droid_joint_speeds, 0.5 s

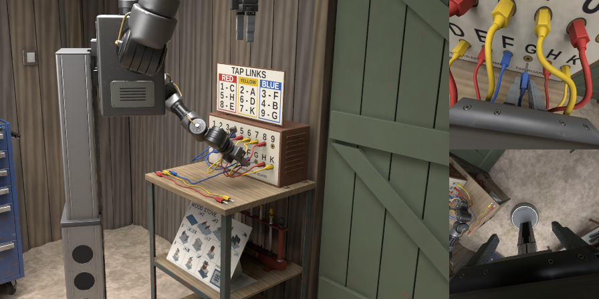R joints 161 9 -124 113 -40 57 -161, 379 -77 1444, 0 0 -100, 0 -100 0, 110. L joints 26 53 -75 94 20 -58 -93, 526 460 892, 67 37 -65, 49 -87 0, 17. Torso joints 930. Base. Camera 1 -1576 1510, 20 94 -26, 98 -21 2

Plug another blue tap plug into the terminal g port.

[0.00, 0.00, 0.00, 0.00, 0.00, 0.00, 0.00, 0.00, 0.03, -0.03, 0.07, -0.12, -0.14, 0.07, 0.05, 1.00, 0.000, 0.000, 0.000, 0.000]
